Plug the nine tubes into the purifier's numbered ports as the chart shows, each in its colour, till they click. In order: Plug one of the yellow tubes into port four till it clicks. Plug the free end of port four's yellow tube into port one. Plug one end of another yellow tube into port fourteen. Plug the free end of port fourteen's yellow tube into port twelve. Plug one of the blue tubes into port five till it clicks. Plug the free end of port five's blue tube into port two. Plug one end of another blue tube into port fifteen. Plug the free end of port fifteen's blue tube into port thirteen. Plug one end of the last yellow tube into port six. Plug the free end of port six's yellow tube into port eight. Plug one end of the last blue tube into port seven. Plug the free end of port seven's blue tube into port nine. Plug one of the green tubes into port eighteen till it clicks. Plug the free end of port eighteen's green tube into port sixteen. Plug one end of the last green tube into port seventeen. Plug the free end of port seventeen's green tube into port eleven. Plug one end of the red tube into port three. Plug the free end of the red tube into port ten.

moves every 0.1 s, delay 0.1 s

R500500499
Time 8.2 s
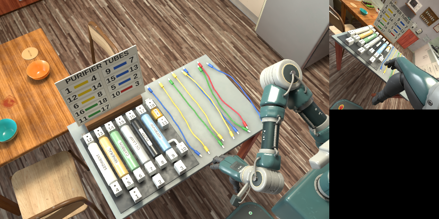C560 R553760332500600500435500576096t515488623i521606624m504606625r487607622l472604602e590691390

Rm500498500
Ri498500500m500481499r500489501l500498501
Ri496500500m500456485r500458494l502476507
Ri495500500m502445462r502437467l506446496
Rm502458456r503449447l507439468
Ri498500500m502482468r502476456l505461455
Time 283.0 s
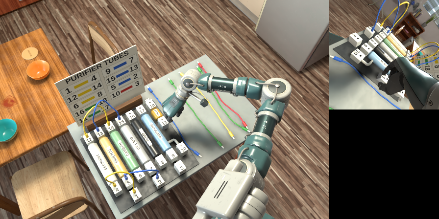C560 R516796412509599505422511439012t515528624i515566625m507543574r490540566l479539560e600725395

R555511503487507490500
R554512502486507491500
R554513501486507492500
R555513500486507493500
R555514498486508494500e508497495
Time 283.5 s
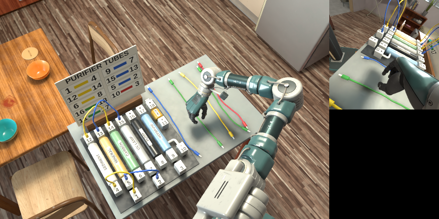C560 R544802412523595480416509446012t515528624i515566625m507543574r490540566l479539560e607718390

R555514496485508494500
R553515495485507495500
R550517494485507496500
R542519493487506498500
R531519492489505499500
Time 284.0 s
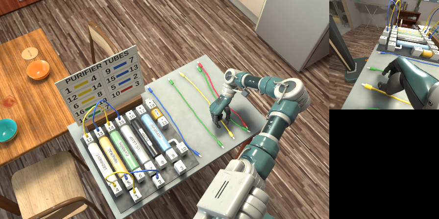C560 R570810409525585453410502456012t515528624i515566625m507543574r490540566l479539560e608719390

R519514492492503499500
R508507495
hold
hold
hold
hold
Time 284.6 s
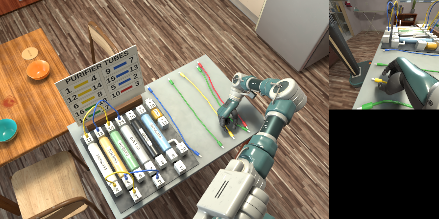C560 R575814407524581446409499459012t515528624i515566625m507543574r490540566l479539560e606721391

hold
R500507496500498499500
R501514493500495499500
R502516492
R502512493
R502508495
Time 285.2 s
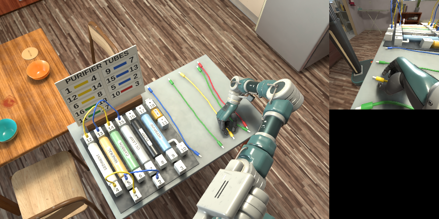C560 R575819405527581447411500455012t515528624i515566625m507543574r490540566l479539560e604723392

R501505496
hold
Ri499500500
Rt498500500
hold
hold
Rt497500500
Ri499500501
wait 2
Rt497500500
R502504497
